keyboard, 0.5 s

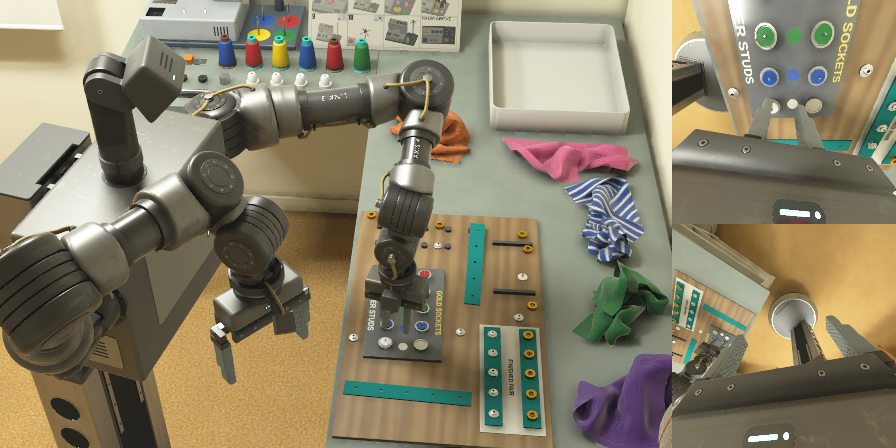R -123 996 877, 0 100 0, -77 0 -64, 110. L 76 1387 1283, 0 100 0, 94 0 -35, 32. Base. Camera 1452, -2 66 75, 100 3 0

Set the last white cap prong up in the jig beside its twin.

L> d95 r3 w61 q4
